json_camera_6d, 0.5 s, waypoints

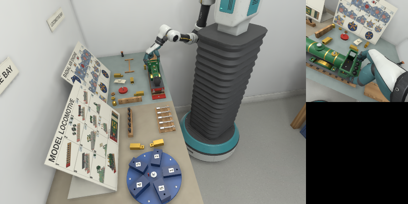R -1 -262 1195, 11 88 47, -99 14 -3, 53, tips 15 13 124, 24 81 125, 6 81 125, -10 43 56, -22 42 51. Base. Camera 1553, -8 -73 -67
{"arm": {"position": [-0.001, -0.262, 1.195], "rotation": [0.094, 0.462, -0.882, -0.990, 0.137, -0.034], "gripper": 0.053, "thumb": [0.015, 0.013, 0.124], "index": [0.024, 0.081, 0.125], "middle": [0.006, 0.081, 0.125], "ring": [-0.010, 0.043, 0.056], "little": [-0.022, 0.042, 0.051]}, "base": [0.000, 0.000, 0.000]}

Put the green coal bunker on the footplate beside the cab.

{"arm": {"position": [-0.001, -0.261, 1.195], "rotation": [0.094, 0.462, -0.882, -0.990, 0.137, -0.034], "gripper": 0.063, "thumb": [0.015, 0.006, 0.124], "index": [0.024, 0.088, 0.125], "middle": [0.006, 0.088, 0.125], "ring": [-0.011, 0.043, 0.056], "little": [-0.021, 0.042, 0.051]}, "base": [0.000, 0.000, 0.000]}
